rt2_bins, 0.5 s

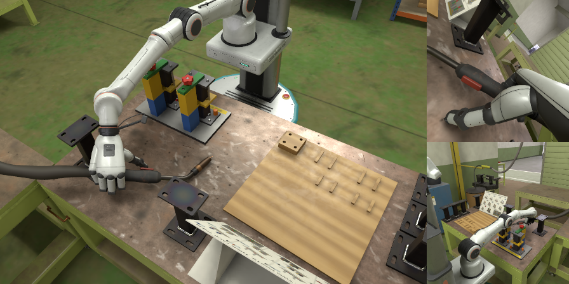R 946 64 19, 18 -6 -98, 73 67 9, 46, tips 107 -10 153, 29 60 163, 8 56 148, -14 51 136, -30 46 123. Base. Camera 1265 733 981, -52 -40 -76, -56 82 -5

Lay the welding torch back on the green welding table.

0 128 128 128 128 128 128 169 116 139 137 128 136 134 127 136 137 127 135 137 127 138 138 128 128 128
